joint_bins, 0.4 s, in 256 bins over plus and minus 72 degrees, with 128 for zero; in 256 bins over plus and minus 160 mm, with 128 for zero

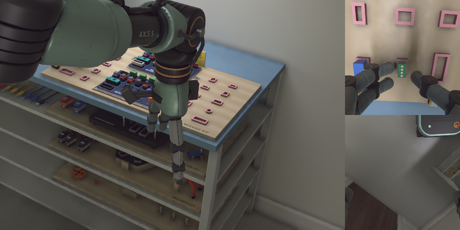R joints -24 88 132 72 -74 -46, 327 -369 1069, 0 0 -100, 0 100 0, 126, tips 0 -75 146, 12 74 147, -12 74 147. L joints -34 52 97 48 -60 52, 248 482 837, 0 0 -100, -71 -71 0, 21, tips 0 19 145, 12 -18 146, -12 -19 147. Torso joints 877. Base. Camera 127 -1007 1584, 26 79 -55, 96 -27 6

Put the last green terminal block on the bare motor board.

128 128 128 128 128 128 255 128 128 128 128 128 128 128 128 128 132 122 122 125 127 123 42 128 128 128 128 128 128 128 128 128 128 128 128 128
